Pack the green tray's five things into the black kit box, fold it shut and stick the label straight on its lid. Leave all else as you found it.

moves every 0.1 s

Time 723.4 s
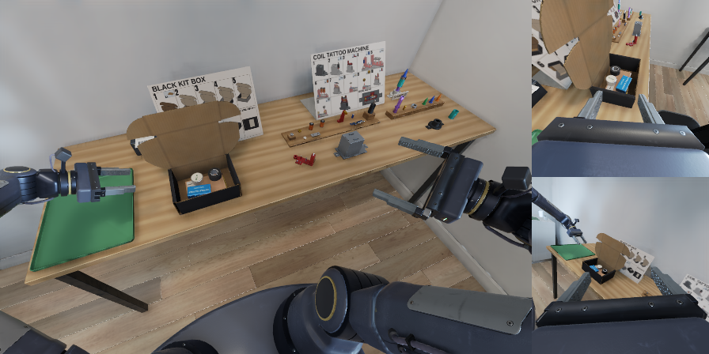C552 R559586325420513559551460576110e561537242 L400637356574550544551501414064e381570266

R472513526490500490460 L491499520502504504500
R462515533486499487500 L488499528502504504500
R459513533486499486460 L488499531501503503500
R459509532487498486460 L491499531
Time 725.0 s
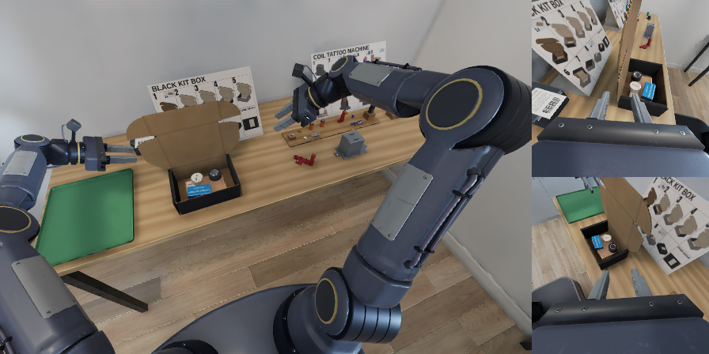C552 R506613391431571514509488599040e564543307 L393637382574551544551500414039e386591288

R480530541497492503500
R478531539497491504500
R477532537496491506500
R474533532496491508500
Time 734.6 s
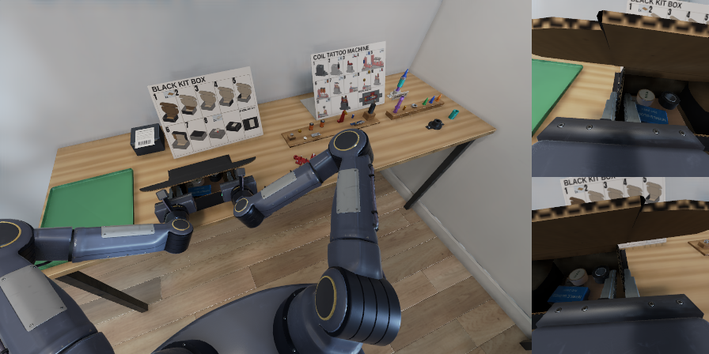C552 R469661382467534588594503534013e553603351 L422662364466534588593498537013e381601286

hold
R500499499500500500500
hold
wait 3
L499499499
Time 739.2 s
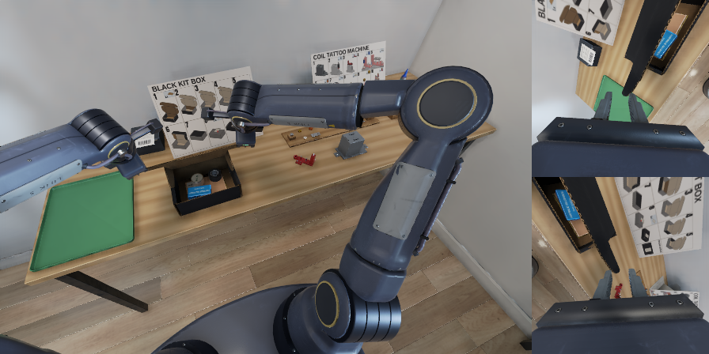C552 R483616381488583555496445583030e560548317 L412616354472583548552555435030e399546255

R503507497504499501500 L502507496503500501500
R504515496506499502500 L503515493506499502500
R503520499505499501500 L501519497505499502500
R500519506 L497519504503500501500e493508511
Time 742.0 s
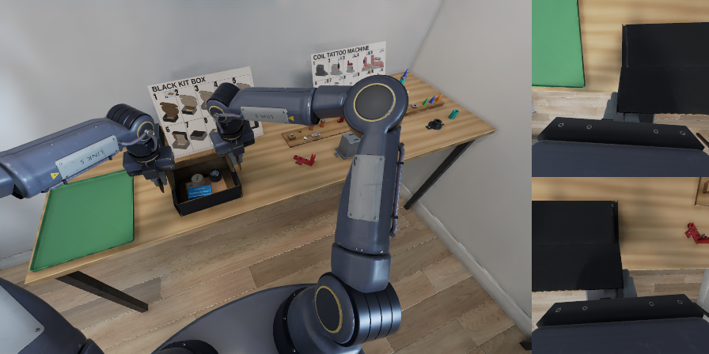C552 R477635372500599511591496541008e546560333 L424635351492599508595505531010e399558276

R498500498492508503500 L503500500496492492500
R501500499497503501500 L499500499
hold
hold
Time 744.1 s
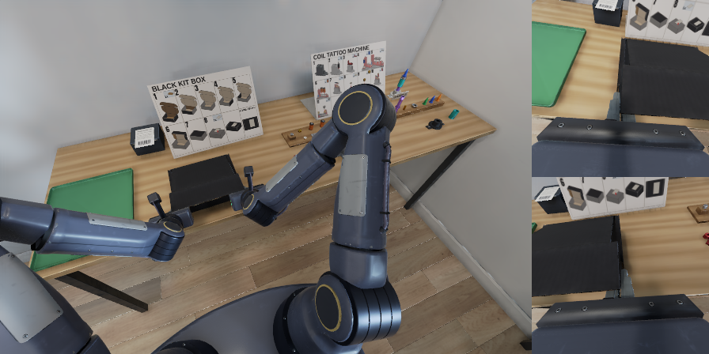C552 R479663365470562573593503536002e546566338 L427663345473562574593497536002e399564282

R498502505514500506500 L497503505514500505500
R499502504513500505500 L498502504513500505500
R500500503509501502500 L498501502508500505500
R501499501505501498500 L498500500502500505500
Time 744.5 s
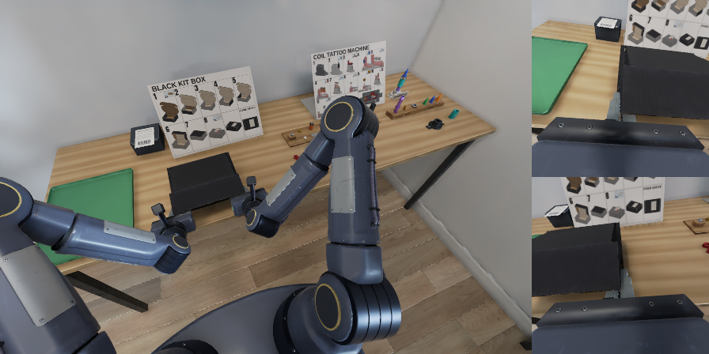C552 R479664367467549581593502537002e543576343 L426664346469550581593499536002e398573289

R501498501503501496500 L497499499500500505500
R502500501503501497500 L498500499500500504500
R501505500504500499500 L499506499503500504500
R501512500507501501500 L499513499506500504500
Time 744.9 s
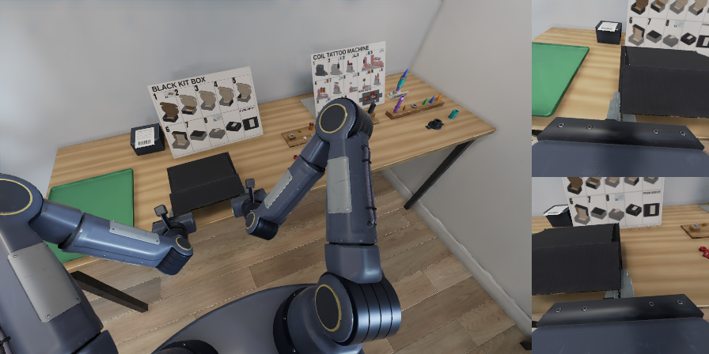C552 R479666367468546583593498537002e540577345 L426666347467546582593502536002e399575292

R501517500508501502500 L499518499508500503500
R501516500508501503500 L499518499508500503500
R501516499508501503500 L500517499508500503500
R501516500507500503500 L500517499507500503500
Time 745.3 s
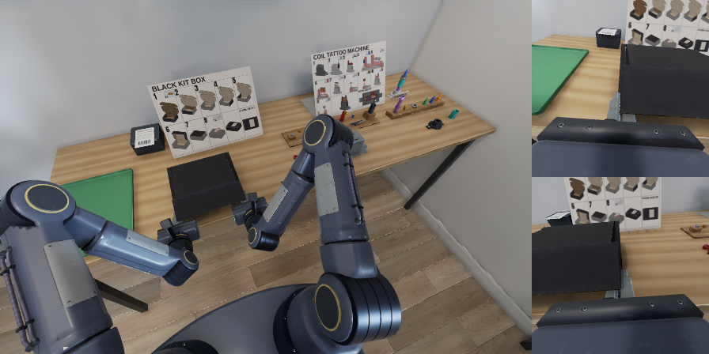C552 R479673367466535588593499536002e535591350 L426673346466535587593501536002e399588299

R500516501507500503500 L499517500507500503500
R500514501507500503500 L499516500507500502500
R500509500 L499510499
L500504498502500501500
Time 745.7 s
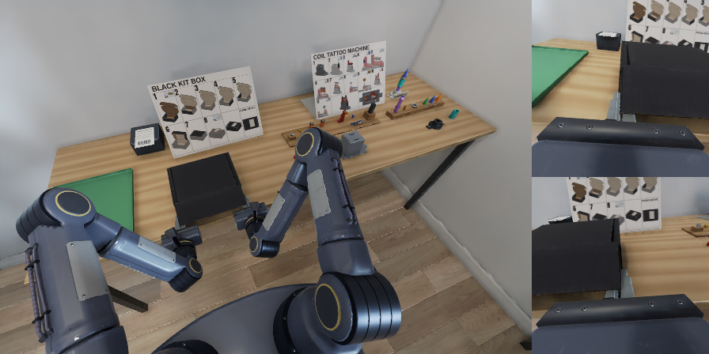C552 R478678367465527590593499536002e532602351 L426678347465528589593501536002e400599302

hold
hold
L500500499500500500514
L500500499500500500509
hold
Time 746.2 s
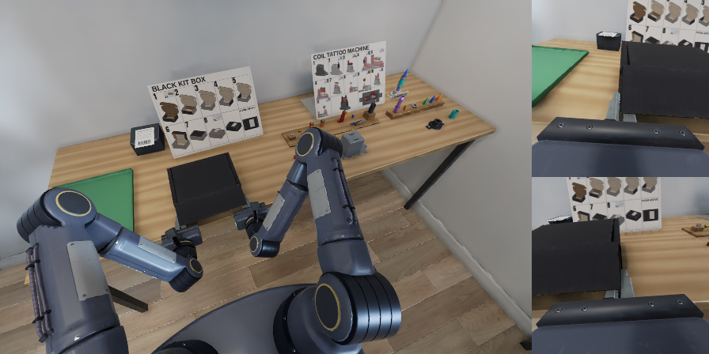C552 R478678367465528590593499536002e533602352 L426678347465528589593501537011e400599303

L500499499
hold
hold
hold
hold
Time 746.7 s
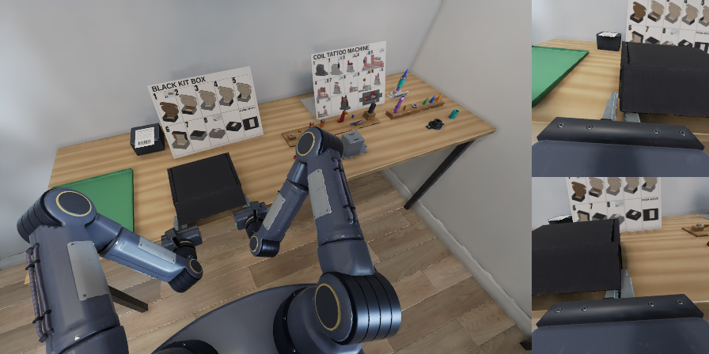C552 R479678367465528589593499536002e533601351 L426678347465528589593501537011e400599302

L506497485496500499500e502493500
L512493470491500497500e500486497
L515489464487501495500e497477492
L514486468485502495500e495468487
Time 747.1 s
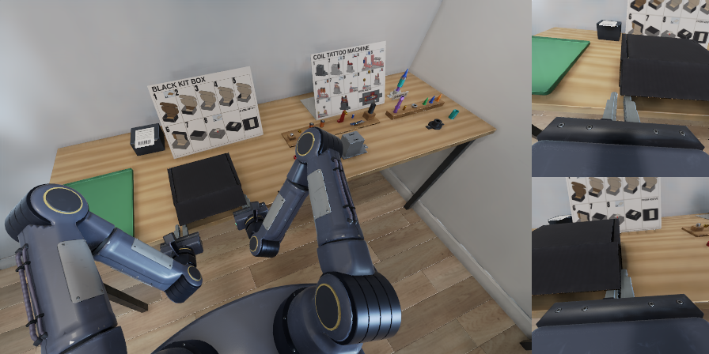C552 R479678367465528589593499536002e533602352 L430675335467542585594501535011e400594301

L517476478487507496500e495454479
L520468490491513497489e497445471
L526472504493517498500
L532483516493519499500
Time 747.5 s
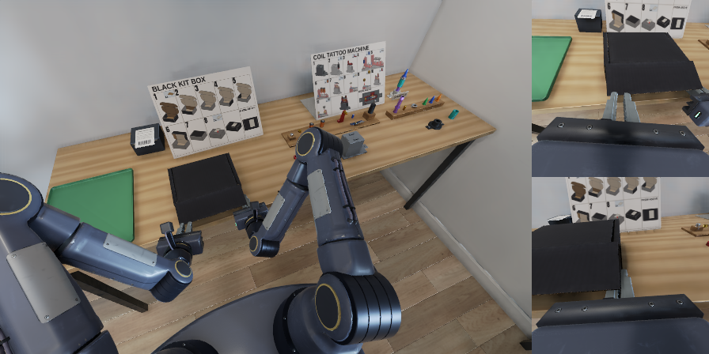C552 R479678368466528590593499536002e533602352 L440665334485554583599502517011e399574291

L536492526494519499500
L537498529494518499500
L533502526495515499500
L526506520496512499500
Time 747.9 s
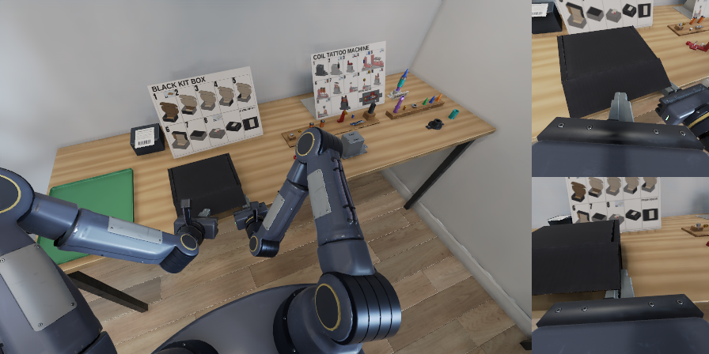C552 R478678368466528590593499536002e533602352 L453664344503560580600501495000e403567289

L515512510498507499500
L505514503
L500511499500501500500
hold
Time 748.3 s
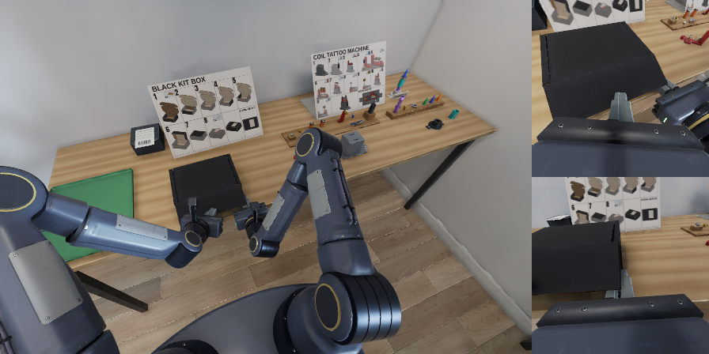C552 R479679367466528590593499535002e532602352 L456668347509561578599501488000e403571292

hold
hold
R500497499501499501515
R500497499501499501509
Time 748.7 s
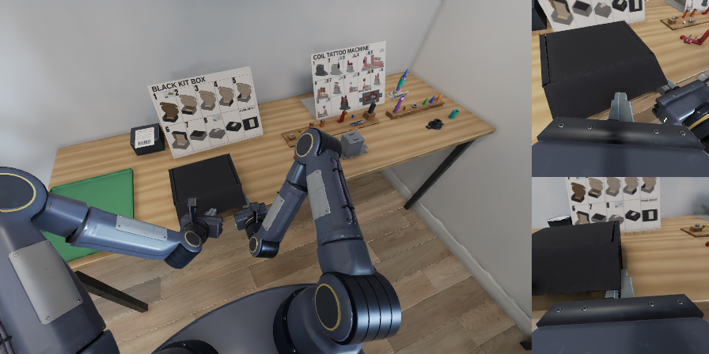C552 R479678368466527590593499536002e532602352 L456669347509561579599501488000e403572292

hold
hold
hold
R500498498500500500500
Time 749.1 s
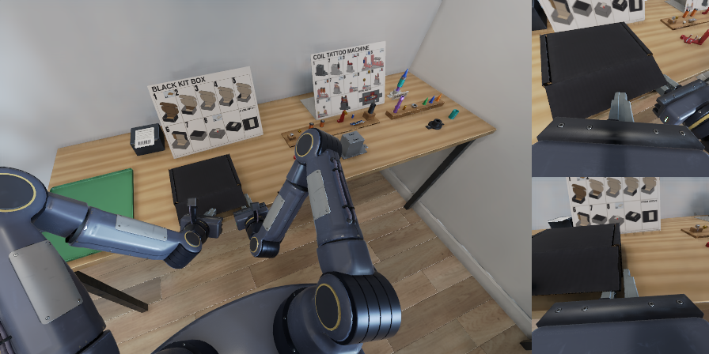C552 R479678368465527590593499536011e532602352 L456669347509561578599501488000e403572292

R500499498
hold
hold
R506496484495500498500e499491498
R511493470490500496500
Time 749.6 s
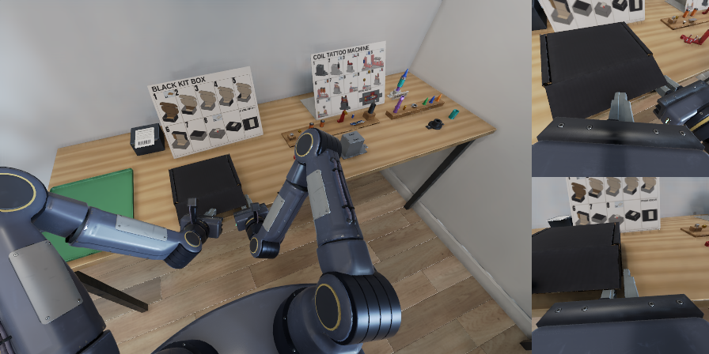C552 R479678365466529589593499536011e532601351 L456669346509561578599501488000e403572292

R513489464487499495500 L500502499
R513486468486498494500
R512480479488493494500
R510474489492487495500
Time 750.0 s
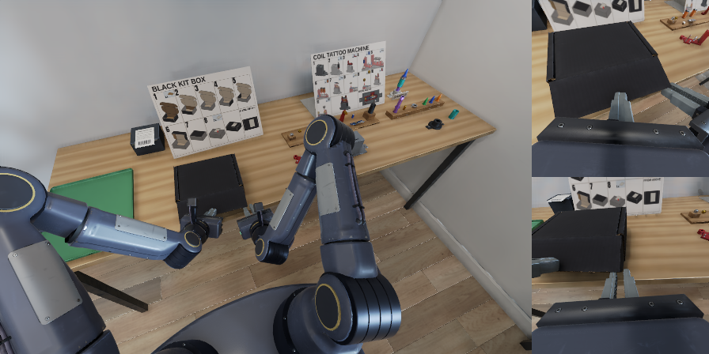C552 R484673353465548580591498541012e538588349 L457668347509561579599501488000e403571292

R509470495494483495500
R505469499496482495489
R494476507496482495500
R481484515495482495500
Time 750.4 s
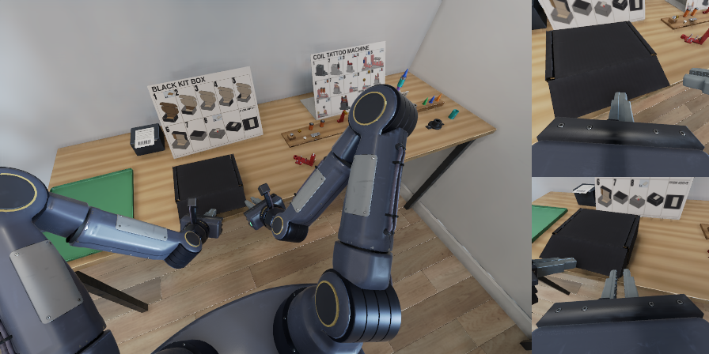C552 R485661353451557566578495563009e554564335 L456669347509562578599501488000e402572293

R473488521495481495500
R470489523495481495500
R469490523495482495500
R468491523495482495500
